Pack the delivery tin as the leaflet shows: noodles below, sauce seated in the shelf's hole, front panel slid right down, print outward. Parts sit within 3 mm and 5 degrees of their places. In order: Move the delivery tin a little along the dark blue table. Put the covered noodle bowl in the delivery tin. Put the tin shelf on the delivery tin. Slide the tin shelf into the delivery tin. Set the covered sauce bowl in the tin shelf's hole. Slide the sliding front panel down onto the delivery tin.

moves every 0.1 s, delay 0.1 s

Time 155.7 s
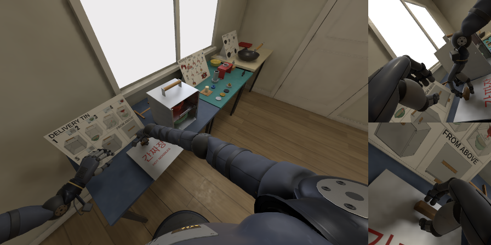C549 R436674362498600501421498561035t515522624i524572625m507572626r490541566l479539560e522599310 L416637314524564573480577439022t515472624i521434625m504435625r487435621l473433609e368567222 E484548

R500500500
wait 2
R500500500t500505500i500495500m500494500
hold
Ri500495500m500494500
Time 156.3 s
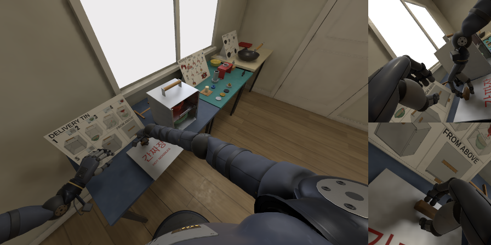C549 R436674362498600501421498561028t515525624i524568625m507568626r490541566l479539560e522599310 L416637314524564573480577439022t515472624i521434625m504435625r487435621l473433609e368567222 E484548

Rt500504500i500495500m500494500
Ri500495500m500494500
Rt500503500i500495500m500494500
Rt500504500i500495500m500497500
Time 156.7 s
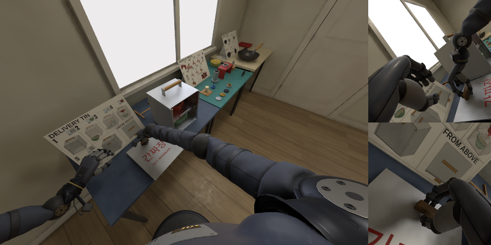C549 R436674362498600501421498561018t515529624i524562625m507561626r490541566l479539560e522599309 L416637314524564573480577439022t515472624i521434625m504435625r487435621l473433609e368567222 E484548

Ri500495500m500500499
Rt500504500i500495500
Rt500504499i499497499m500496499
Rt501514496i498492497m499490497r500500498l500500498
